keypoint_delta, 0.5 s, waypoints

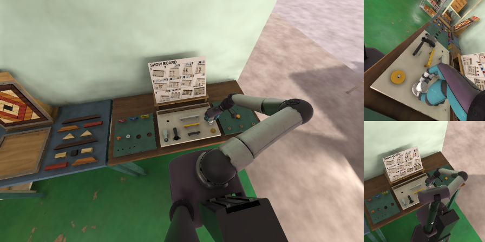R 218 821 475, 0 100 0, -98 0 -19, 26, tips 15 25 124, 24 64 125, 6 66 125, -10 42 58, -22 40 52. Base. Head -12 60. Camera 1751, 0 87 50, 100 0 0

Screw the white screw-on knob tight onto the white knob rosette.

R499499502469501466527501536t500511498i500497499m500496499r500500500l500501499 B500500500 E501500
